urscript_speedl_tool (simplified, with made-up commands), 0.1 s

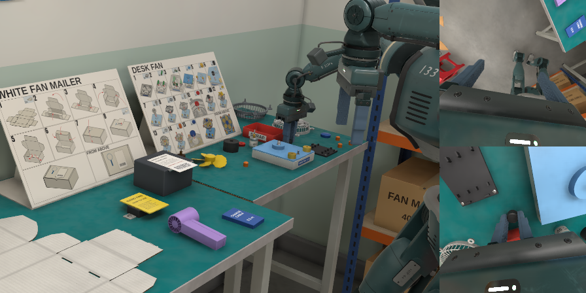R 281 650 2001, 1 100 0, -67 1 -74, 21. L 267 335 1126, 0 100 0, -4 0 100, 110. Base. Camera 679, 3 33 94, 100 -8 0

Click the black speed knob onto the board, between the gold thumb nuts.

right: speedl(in_tool([0.114, 0.103, -0.126, 0.00, -0.01, 0.09]), a=5)
right: rq_move(254)
left: speedl(in_tool([0.000, 0.000, 0.000, 0.00, 0.00, 0.00]), a=5)
left: rq_move(0)
set_base([0.000, 0.000, 0.00])
